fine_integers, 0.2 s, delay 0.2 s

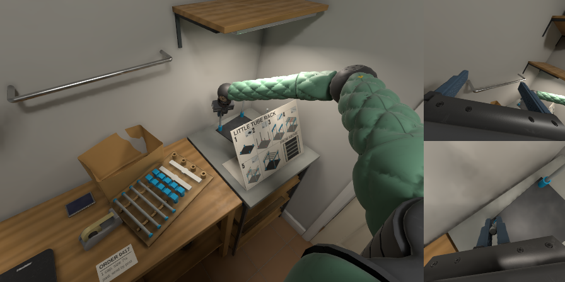R 957 -412 124, 40 -6 -91, -14 -99 0, 11. L 620 333 680, 91 -40 -7, -39 -92 6, 110. Base. Head -22 45. Camera 135 -27 812, 66 -27 -71, -37 -93 0
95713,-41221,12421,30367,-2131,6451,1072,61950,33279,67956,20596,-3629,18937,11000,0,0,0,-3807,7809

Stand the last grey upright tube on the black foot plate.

95768,-41224,12297,30355,-2120,6435,3772,62136,33193,67895,20596,-3641,18947,11000,13,-14,3,-3788,7801
